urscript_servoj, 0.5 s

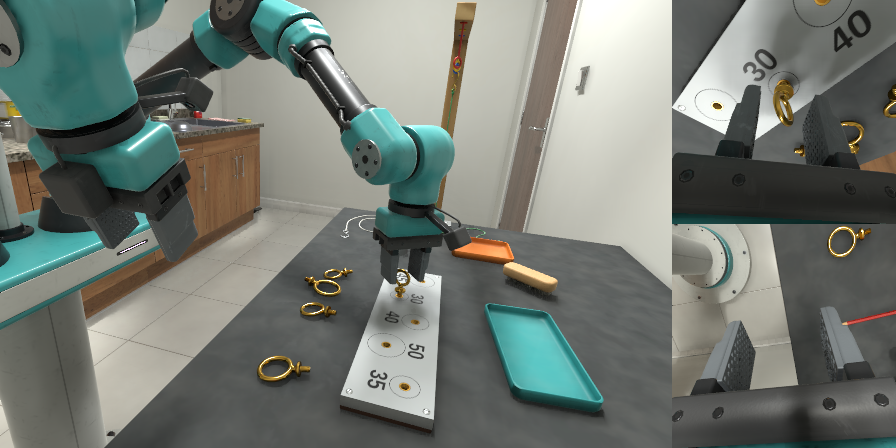R joints -5 22 114 4 45 -87, 520 -225 197, 0 39 -92, 100 0 -1, 57. L joints -17 59 77 -24 53 157, 739 70 65, 0 0 -100, -83 -56 0, 39. Camera 773 -498 331, -24 91 -33, 96 28 6
servoj([-0.0856, 0.3769, 1.9826, 0.0679, 0.7832, -1.5265]) # right
rq_move(99) # right
servoj([-0.2891, 1.0240, 1.3379, -0.4241, 0.9288, 2.7370]) # left
rq_move(150) # left

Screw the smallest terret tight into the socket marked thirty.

servoj([-0.2889, 1.0241, 1.3376, -0.4238, 0.9295, 2.9442]) # left
rq_move(255) # left
